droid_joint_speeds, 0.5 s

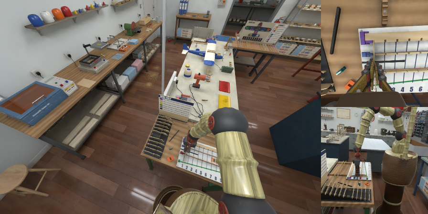R joints -30 26 45 95 3 17 11, 426 237 54, -5 -1 -100, 27 -96 0, 2. Torso joints 415. Base. Camera 40 240 1040, 51 36 -78, 58 -82 0

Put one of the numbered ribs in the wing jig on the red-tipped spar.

[-0.02, -0.01, 0.04, 0.03, -0.09, -0.14, 0.10, 1.00, 0.000, 0.000, 0.000, 0.000]
